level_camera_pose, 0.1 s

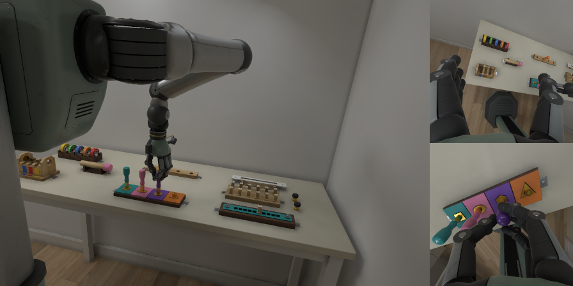R -182 415 850, 0 100 1, 88 1 -48, 17, tips 0 -14 144, 23 3 144, 0 21 148, -23 6 144. L -730 81 913, 24 77 60, 97 -25 -7, 126, tips 0 76 145, 23 -74 147, 0 -74 147, -23 -74 147. Base. Camera 520, 3 30 95, 100 -9 0
R455604463500600501588501452017t500500500i500500500m500500500r500500500 L317520478524577560597475493126t500500500i500500500m500500500r500500500 B500500500

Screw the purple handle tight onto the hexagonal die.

R454604463500600501555501417002t500513494i500498499m500482494r500499500
